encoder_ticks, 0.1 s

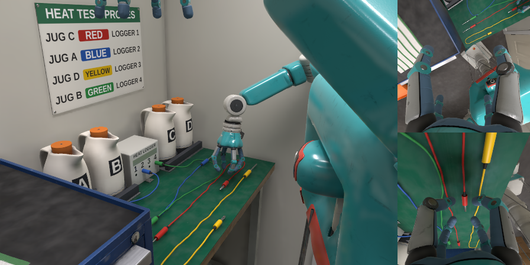R joints -3 97 -20 112 100 -56 -101, 316 -485 59, 6 22 -97, -44 88 17, 44, tips 0 -29 123, 28 0 123, 0 29 123, -29 0 123. L joints 145 9 -114 22 -24 116 -45, 417 -37 543, 0 0 -100, 0 -100 0, 126, tips 0 73 123, 73 0 123, 0 -73 123, -73 0 123. Torso joints 412. Base. Camera 230 468 532, 18 -92 -34, -98 -19 0
2009,3153,1818,3320,3184,1407,894,44,0,-29,123,28,0,123,0,29,123,-29,0,123,3696,2146,751,2293,1779,3364,1536,126,0,73,123,73,0,123,0,-73,123,-73,0,123,412,0,0,2048

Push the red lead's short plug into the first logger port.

2005,3149,1817,3317,3184,1410,874,44,0,-29,123,29,0,123,0,29,123,-29,0,123,3696,2145,751,2293,1779,3364,1536,126,0,73,123,73,0,123,0,-73,123,-73,0,123,412,0,0,2048
